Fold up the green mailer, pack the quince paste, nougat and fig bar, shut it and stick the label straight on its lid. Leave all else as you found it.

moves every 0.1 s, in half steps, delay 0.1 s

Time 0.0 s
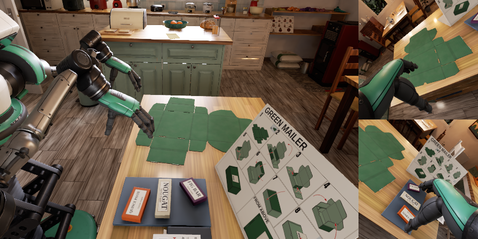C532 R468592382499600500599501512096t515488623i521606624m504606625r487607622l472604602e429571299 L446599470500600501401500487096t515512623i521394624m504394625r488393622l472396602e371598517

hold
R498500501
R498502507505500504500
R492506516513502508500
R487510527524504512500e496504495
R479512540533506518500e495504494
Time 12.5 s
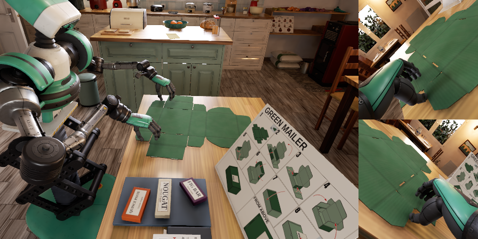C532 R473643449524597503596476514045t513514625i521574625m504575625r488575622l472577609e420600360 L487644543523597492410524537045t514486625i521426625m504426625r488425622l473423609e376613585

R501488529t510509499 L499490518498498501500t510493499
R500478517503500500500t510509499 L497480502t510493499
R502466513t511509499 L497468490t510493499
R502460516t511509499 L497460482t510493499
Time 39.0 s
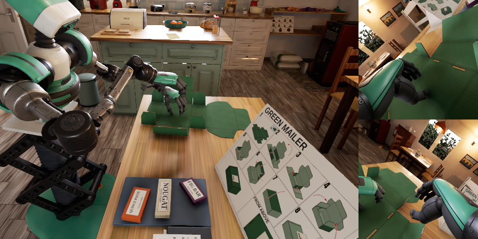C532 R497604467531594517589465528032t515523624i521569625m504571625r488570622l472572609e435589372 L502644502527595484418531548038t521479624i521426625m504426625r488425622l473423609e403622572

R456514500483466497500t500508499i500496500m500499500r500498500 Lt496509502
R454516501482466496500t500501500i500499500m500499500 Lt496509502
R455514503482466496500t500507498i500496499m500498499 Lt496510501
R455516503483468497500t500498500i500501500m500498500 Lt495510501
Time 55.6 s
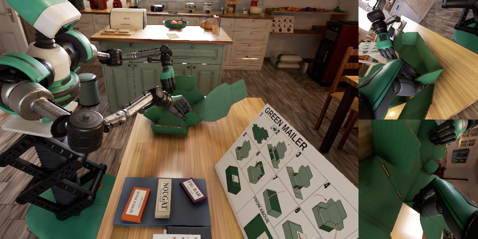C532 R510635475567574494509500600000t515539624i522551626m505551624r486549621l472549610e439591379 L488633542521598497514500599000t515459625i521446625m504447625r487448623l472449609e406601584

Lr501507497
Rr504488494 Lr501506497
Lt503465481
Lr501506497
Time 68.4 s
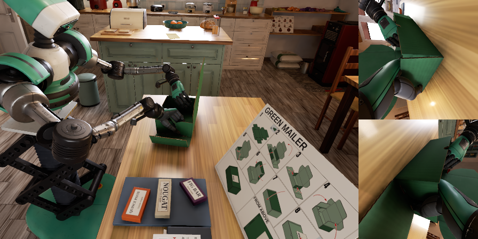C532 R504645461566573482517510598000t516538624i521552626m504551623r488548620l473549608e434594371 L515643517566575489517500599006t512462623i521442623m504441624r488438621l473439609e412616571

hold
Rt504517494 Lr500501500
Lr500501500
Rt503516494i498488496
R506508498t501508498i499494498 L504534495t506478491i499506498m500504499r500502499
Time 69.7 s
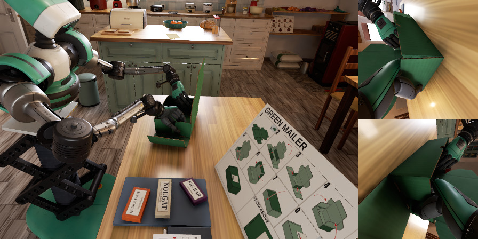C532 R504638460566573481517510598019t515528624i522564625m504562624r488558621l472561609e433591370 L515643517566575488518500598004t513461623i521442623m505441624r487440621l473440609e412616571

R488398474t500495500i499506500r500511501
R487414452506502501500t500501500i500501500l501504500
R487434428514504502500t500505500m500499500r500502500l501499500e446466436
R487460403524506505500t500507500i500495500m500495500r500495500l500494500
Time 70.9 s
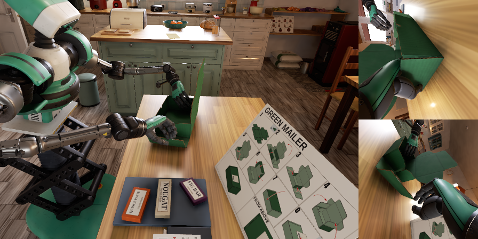C532 R492626414560579513529463588007t515535624i521558626m504556626r488556622l472556610e390579341 L515643517566574488518500598004t513460623i521442623m505441624r487440621l473440610e412616571

R478570504520504503500t500504500i500495500m500495500r500495500
R474584519514504502500t500504500i500495500
R477578536507502502500t500504500i500496500
R492548543t500504500
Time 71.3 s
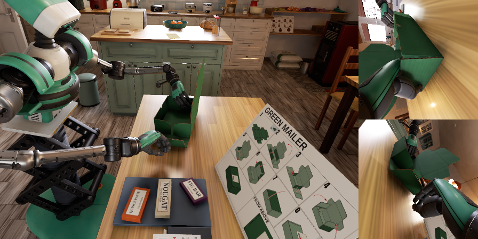C532 R487641417559579519533455583000t516539624i521552626m504551626r488551622l472553610e390584341 L515643517566574488518500598004t513460623i521442623m505441624r487440621l473440610e412616571

R506516545t500502499i500498499m500499499
R510502545t501512496i499492497m501496498
R509502546t502524489i499486494m501493496
R512502558t503525489i499485494
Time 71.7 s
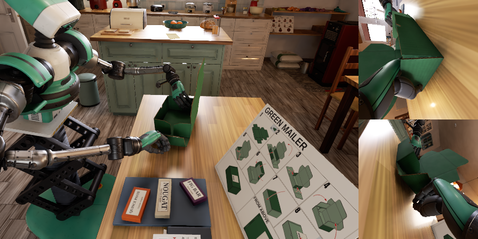C532 R488643426559578520533455583000t515543623i521551626m504549624r488551622l472553610e398582343 L515643517566574488518500598004t513460623i521442623m505441624r487440621l473440610e412616571

R514504567t502517492i498489495m500496498e569474524
R506494545t501507496i497495497m500502500r499505501l499504500e545474517
R495478511t500486502i497512502m499514502r499515501l498514501e506472501
R498462507t501473503i500525502m499525502r500524500l499522500e499468498
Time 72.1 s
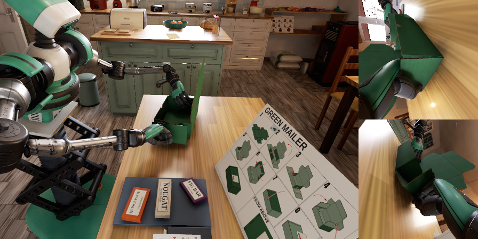C532 R489641434559579519533455583000t514547621i522551625m504551624r487556622l472558610e406577346 L515643517566574488518500598004t513460623i521442623m505441624r487440621l473440610e412616571

R503460520t501470503i501524502l500519500e515462507
R505472524t500477501i500520501m500516500r501511499e520468510
Rt500489500i500522500m501514498r500505499l501506499e512486506
Rt500496500i499523499m502511498
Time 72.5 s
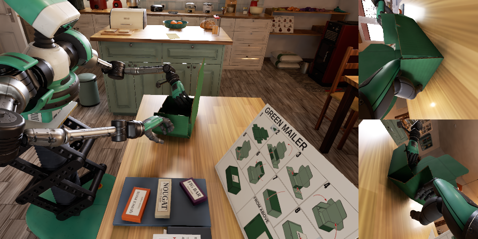C532 R489635437559578520533455583039t514517624i521566624m503575625r488575622l472577610e408571346 L515643517566574488518500598004t513461623i521442623m505441624r487440621l473440610e412616571

Ri499523499m502509498r500502500
R506508505t501501501i499519500
Rt501501500m500496501
Rm499494501
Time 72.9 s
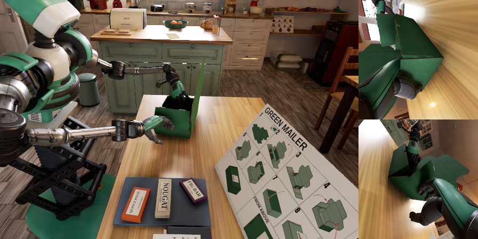C532 R489635438559579520533455583054t515516625i520586624m505583624r488577622l472579609e409572347 L515643517566575488518500598004t513460623i521442623m505441624r487440621l473440610e412616571

R503502500500500500500i501501501m499494502
Ri501499501
Ri501496501
Ri501495501m500499500
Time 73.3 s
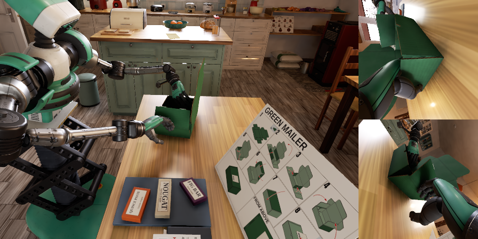C532 R489635438559578520532454583049t515517624i520585625m504578626r488577622l472579609e409572347 L515643517566574488518500598004t513460623i521442623m505441624r487440621l473440610e412616571

Ri501495501
Ri501496501
Ri501497500
hold
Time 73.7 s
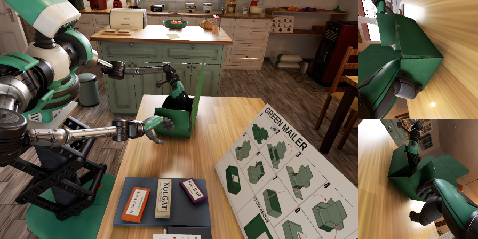C532 R489635438559578520533454583045t515517624i521577626m504577626r488577622l472579609e408572347 L515643517566574488518500598004t513460623i521442623m505441624r487440621l473440610e412616571

hold
Ri501500500
R503502500498498501500i501501500
R506502501499488506500
R509500499499478513500
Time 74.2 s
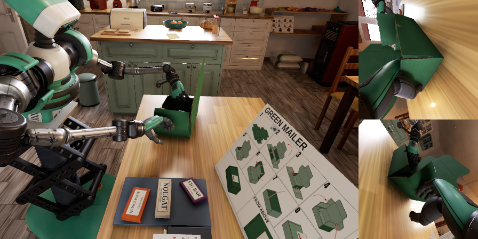C532 R489635438556580523529455585045t515517624i521576625m504577626r488577622l472579609e408572347 L515643517566574488518500598004t513460623i521442623m505441624r487440621l473440610e412616571

R512500496500470517500e503518500
R512498496499470518500e508528504
R509502496498480511500i501502501
Ri500501500
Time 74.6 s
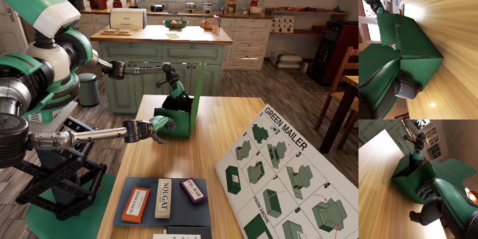C532 R491635437544585531519458589045t515517624i522577625m504576625r488577622l472579609e409576347 L515643517566575488518500598004t513460623i521442623m505441624r487440621l473440610e412616571

hold
Ri499500500m500501500
hold
Re496510498
Re493520498
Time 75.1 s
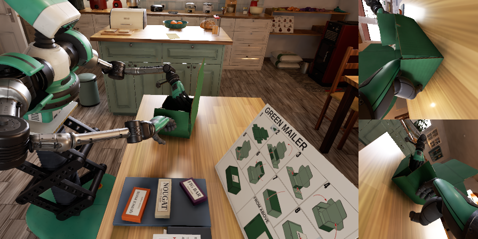C532 R491635437544584531518458589045t515517624i521577626m504576625r488577622l472579609e409577347 L515643517566574488518500598004t513460623i521442623m505441624r487440621l473440610e412616571

Rm500502500e494524499
Re492526499
Re492530499
Re490532500
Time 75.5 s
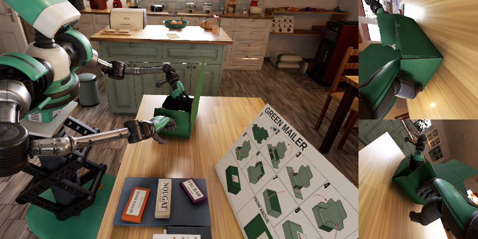C532 R491635437544584531518458589045t515517624i521577626m504576625r488577622l472579609e407583347 L515643517566574488518500598004t513460623i521442623m505441624r487440621l473440610e412616571

Re490532500
R503502500500500503500e491532501
Re491534501
Re490536503
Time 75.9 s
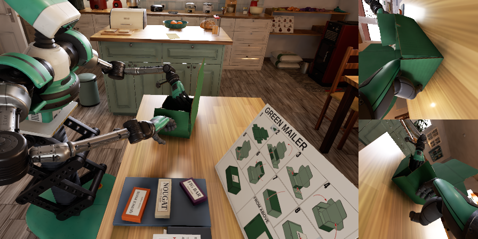C532 R490635437543585531519458589045t515517624i521577626m504577625r488577622l472579609e405590347 L515643517566574488518500598004t513460623i521442623m505441624r487440621l473440610e412616571

Re489538505
Re489540508
Re489540508
hold
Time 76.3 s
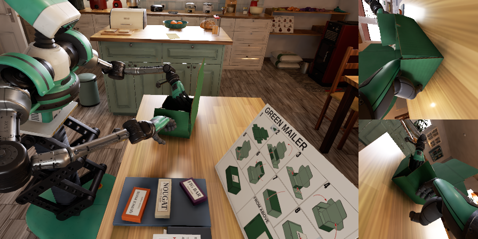C532 R490635437543585531518458589045t515517624i521577626m504577625r488577622l472579609e403597348 L515643517566574488518500598004t513460623i521442623m505441624r487440621l473440610e412616571

Rm501502501
hold
hold
R497484510493506490500
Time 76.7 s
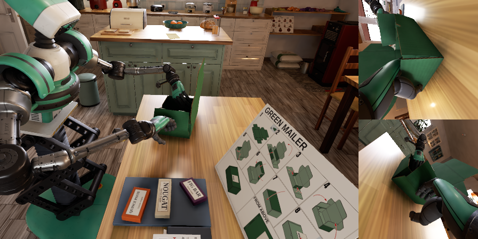C532 R491635437543585531519458589045t515517624i521577626m504578626r488577622l472579609e403598348 L515643517566574488518500598004t513460623i521442623m505441624r487440621l473440610e412616571

R495464521487512482500m500501500
R503452538491510484500
R515456548m499499500
R524466557i500502500
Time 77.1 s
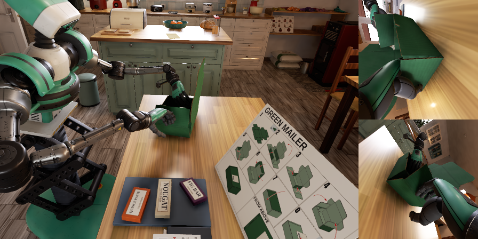C532 R491627443552582524520461590045t515517624i521575626m504578626r488577622l472579609e406596349 L515643517566574488518500598004t513460623i521442623m505441624r487440621l473440610e412616571

R529476560498500501500i500503500
R531492569496496498500
R532506568493494498500i500504500
R531522556487490499500
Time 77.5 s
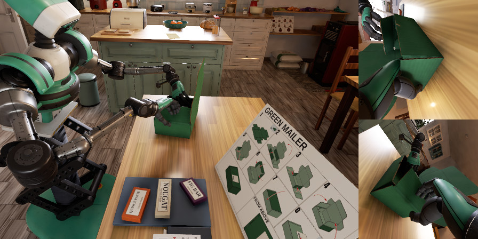C532 R497624456552582523518463591045t515517624i521577625m504577626r488577622l472579609e417601358 L515643517566574488518500598004t513460623i521442623m505441624r487440621l473440610e412616571

R527532537481488501500
R521542522477490499500i501501500
R517548510474494499500t500502501i501498500m500496500r500497500l500497500
R514544502479498498500t500504500i500495500m500494499r500495500l500494500
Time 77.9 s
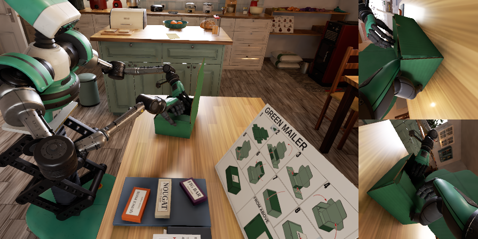C532 R501632461551585514511478597046t515517624i521579625m504577626r488577622l472578609e425603366 L515643517566574488518500598004t513460623i521442623m505441624r487440621l473440610e412616571

R512534499483502497500t499500500i499500500m500494499
R509528499486506498500t500499500i500501500m500494500r500495500l500494500
R509526499486506498500m500495500r500495500l500495500
R507520500489504498500t500501500i500499500m500501500r500497500l500499500
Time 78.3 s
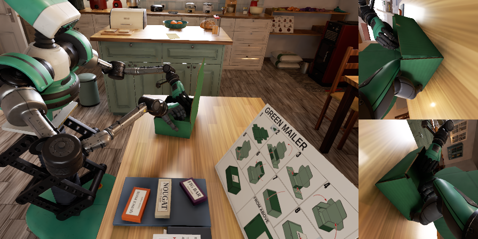C532 R502638461552585503514488598043t515516624i521578625m504570626r488570622l472571609e427604368 L515643517566574488518500598004t513460623i521442623m505441624r487440621l473440610e412616571

R506512498492504499500t501509499i500496500m500500499
R505510496493504498500
R505508496495504496500t500508499i500495500m500497500l500499500
R505510496495504496500t500507499i500494499r500499500
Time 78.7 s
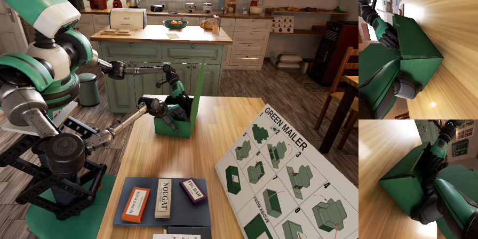C532 R503639460555584497516493598036t515522624i521576626m504570625r488569622l472571609e427604369 L515643517566574488518500598004t513460623i521442623m505441624r487440621l473440610e412616571

R506510498492504496500t500507499i500493499m500496500r500498500l500498500
R504508499t501508499i500493499m501496499r500497500l500498500
R504506499498502497500t501509499i500494499m501495499l500498500
R503508498498500497500t501510498i500495499r500498500l500498500
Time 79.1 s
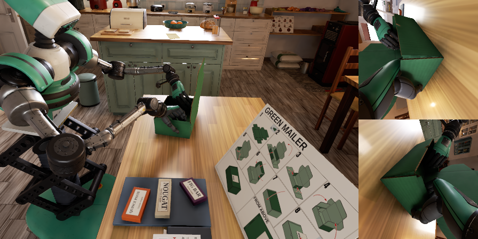C532 R503640459556582493518496598029t515525624i521571625m504567625r488566621l472569609e427605370 L515643517566574488518500598004t513460623i521442623m505441624r487440621l473440610e412616571

R503508498498500497500t501511498i500494499m500495499r500498500l500497500
R504508499498502497500t502512497i499494499m500495499r500498500
R504508499498502497500t502512498m500495499r500498500l500498500
R503508500498500497500t502513497i500495499m500495499r500498500l500498500
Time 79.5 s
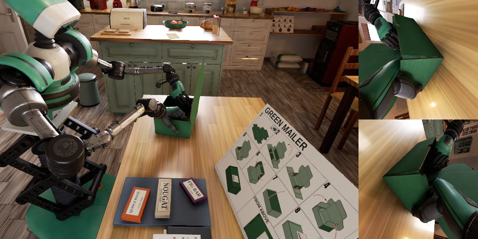C532 R503641459558581491519497598021t515529623i521567624m504564624r488564621l472566609e427606370 L515643517566574488518500598004t513460623i521442623m505441624r487440621l473440610e412616571

R504508499498500497500t502514496i500494499m500495498r500498500l500498500
R504510499498502497500t503515496i500493499m500493498r500498500l500498500
R504512499498502497500t503516496i500493499l500498500
R504512499498502497500t503516496i500492499m500493498r500499500
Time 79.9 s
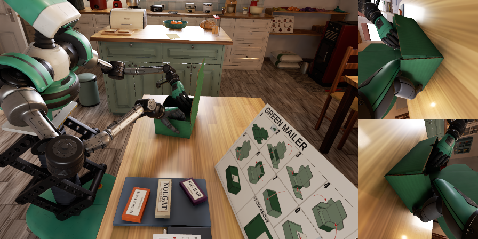C532 R503642458561579489519499598018t514531623i521565624m504562625r488562621l472564609e426606369 L515643517566574488518500598004t513460623i521442623m505441624r487440621l473440610e412616571

R506512498498502497500t504518495i500492498m500492497r500498500l500498500
R506514498498500497500t505519494i499491498m500491497
R508514497498500497500t505520493i499490497m500490497r500498500l500498500
R508514497t505521493
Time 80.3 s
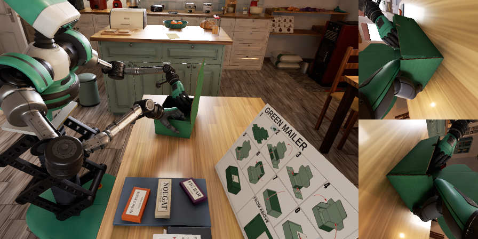C532 R503642458563576488520499598014t514533623i521563624m504561625r488560622l472562609e426607369 L515643517566574488518500598004t513460623i521442623m505441624r487440621l473440610e412616571

R507512500498502501500t506522492i500490497m500490496r500499500
R507512500
Rt507523491i500490497m501490496r500499500
hold
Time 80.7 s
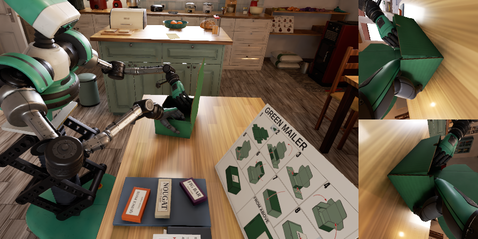C532 R503642458563576487520500598012t513534623i521562624m504560625r488559622l473561609e426607369 L515643517566574489518500598004t513460623i521442623m505441624r487440621l473440610e412616571

Rt507525490i499489496m501490495
hold
Rt507526489i499488496m500489495r500499500
R507514500t508527488
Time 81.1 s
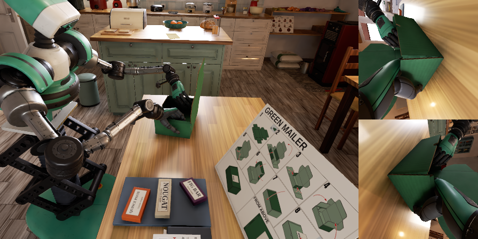C532 R503642458563576487520500598011t513535622i521561624m504560624r488559622l473561609e426607369 L515643517566574489518500598004t513460623i521442623m505441624r487440621l473440610e412616571

hold
R507516500r500495498
hold
R507516502
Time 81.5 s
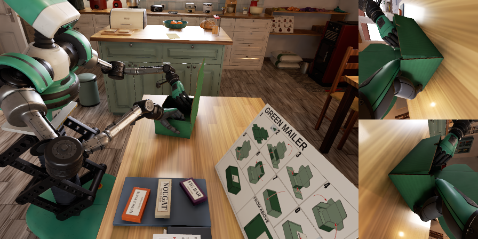C532 R503642457563576487520500598009t513536622i520560624m504559624r487558621l473561609e426607369 L515643517566574489518500598004t513460623i521442623m505441624r487440621l473440610e412616571

hold
hold
R506522501500500500500t509524490i500491497
R506528501499500498500t509520493i500494498m501491496r501497499
R506532501499500498500t509517495i500496499m501492497
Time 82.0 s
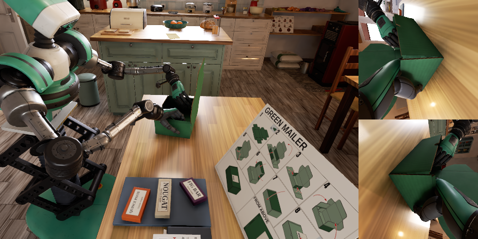C532 R504643457565575487520500598008t513535622i521559623m504558624r487557621l473561609e425607369 L515643517566574489518500598004t513460623i521442623m505441624r487440621l473440610e412616571

R506536501499500498500t504516495m500497499r500499500
R504542499500500497500t503515495
R504544499499500496500t502515495i500499500m500499500
R504544499t503514495r500501500
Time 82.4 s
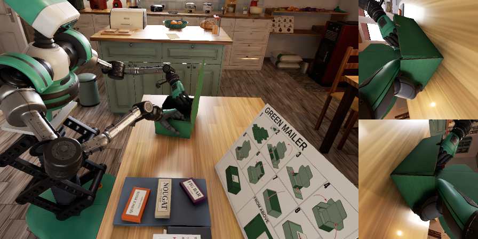C532 R504644458565575486521499598008t513534623i521557623m504556623r487556621l473561609e425608370 L515643517566574489518500598004t513460623i521442623m505441624r487440621l473440610e412616571

Rt504513496i500501500
hold
R506540498
Rt505516495i500499500r500499500
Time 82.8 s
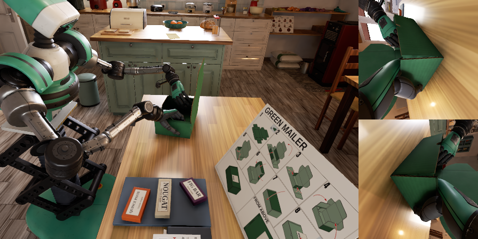C532 R503644458564576486522500598008t512534623i521558623m504556624r487557621l473561609e425608370 L515643517566574489517499598004t513460623i521442623m505441624r487440621l473440610e412616571

R505540496t506527489i500493497m500496498r500497499
R505542496t507529488i500492497
Rt507531487i500491497m500493498r501497499l500497500
hold
hold
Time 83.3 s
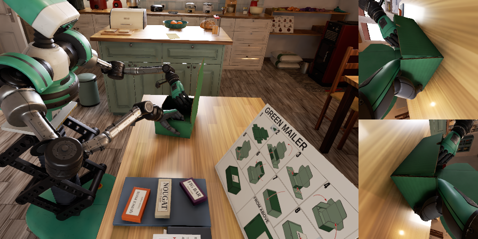C532 R503644458564576486522500598006t511535623i521555623m504555624r488556621l473559609e425608370 L514643517566574489517499598004t513460623i521442623m505441624r487440621l473440610e412616571

Rt508531486
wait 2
R506544498t507526490i499495498m500495498r500499500
R506546498497496492500t506522492i499497499m500496498
Rt506519493i500498499m500497498
Rt506517494i500499500m501498499
R506546495499496491500t505516495i501500500
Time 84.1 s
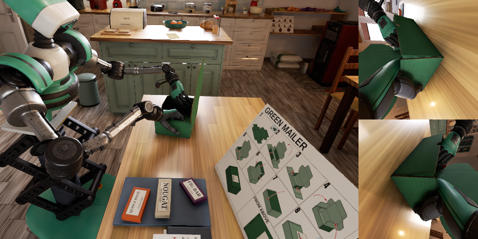C532 R503644458564576486521500598006t511534623i521555623m504555624r488555621l473558609e426608370 L514643517566574489517499599004t513460623i521442623m505441624r487440621l473440610e412616571

Rt505515496
Rt505514496i500501500m500499500
hold
Rt506517494i499499499m500498499
R506544495t507528489i499493498m500495498r500498499 Lt505471486
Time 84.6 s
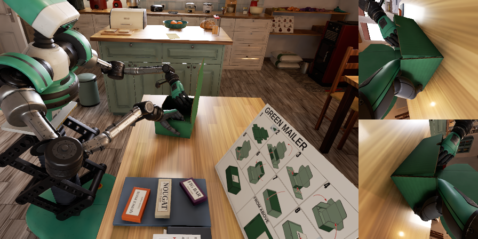C532 R503644458564576487521500598008t511533623i521556623m504555624r488555621l473558609e426608370 L514643517566574489517499599004t513460623i521442623m505441624r487440621l473440610e412616571

R506540495t508532486i499491496m500494497
R505538496t508533485i500490496m500493497l500499500
R505536496m500492497r500498499l500498500
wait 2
R506536498
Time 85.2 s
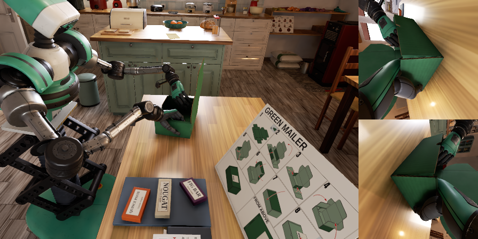C532 R503644458564576486521500598005t511534623i521554623m503554624r488555621l473556609e426608370 L515643517566574489517499598004t513460623i521442623m505441624r487440621l473440610e412616571

hold
Rt505525491i499493498m501495498
R505532496t502509497i500498499m500498499r500499500
R505528496t500499500i500501500m500501500r500501500l500501500
R505524496t500499500i500502500m500502500r500502500l500502500
R505520496t500499500i500502500m500502500r500503500l500503500
R506516495t500499499i500503500m500503500r500503500l500503500
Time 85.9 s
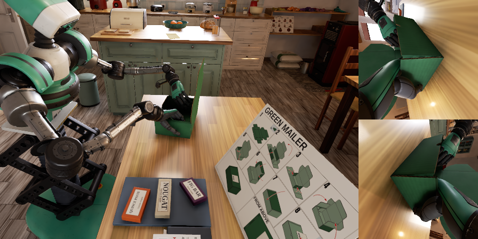C532 R503644458564576487520500598010t511531624i521556623m504556624r488556621l473558609e425608370 L515643517566574489517499598004t513460623i521442623m505441624r487440621l473440610e412616571

R505514496t501496500i500507501m500508501r500508500l500507500
R505510496t503493500i500510502m500511501r500510501l500508500
R505508496t503494501i500509502r500509501l500509500
R505508496t503497501l500507500
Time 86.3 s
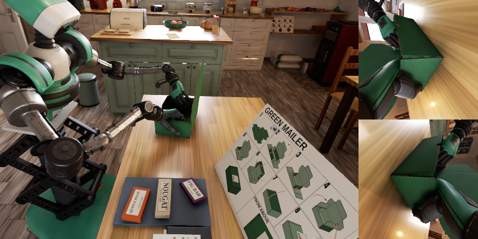C532 R504644458565575487520500598026t513525624i521565624m503566625r488566621l473566609e425608370 L515643517566574489517499598004t513460623i521442623m505441624r487440621l473440610e412616571

Rt501500501m500502500r500503500
hold
hold
Rt500507500i500497501m501495500r500495500l500495500
R503512498r500496500
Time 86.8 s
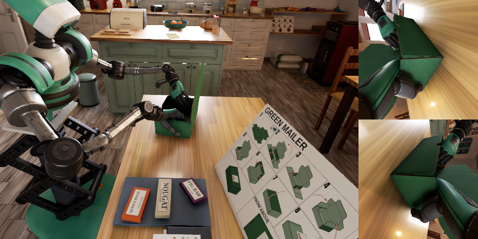C532 R504643458566574487520500598026t515526625i521567625m504567625r488568621l473570609e425608369 L515643517566574489517499598004t513460623i521442623m505441624r487440621l473440610e412616571

Rt500506500i500496500m500495500r500496500
R502514496t500505500i500494500m500495500r500495500l500495500
Rt501500500i500494500m500495500l500495500
R503516498i500495500m500495500r500495500l500495500
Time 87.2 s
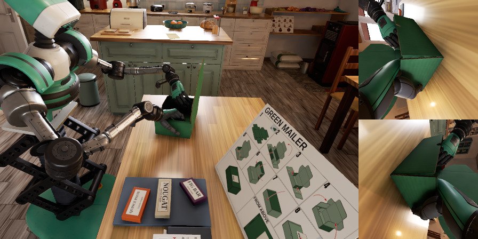C532 R504643458566574487520500598014t514531625i521561626m504560625r488562621l473563609e425608369 L515643517566574489517499598004t513460623i521442623m505441624r487440621l473440610e412616571

Ri500494500m500495500r500495500l500495500
Ri500494500m500495500r500495500l500495500
Ri500494500m500495500r500495500l500495500
Rt500501500i500494500m500495500r500495500l500495500
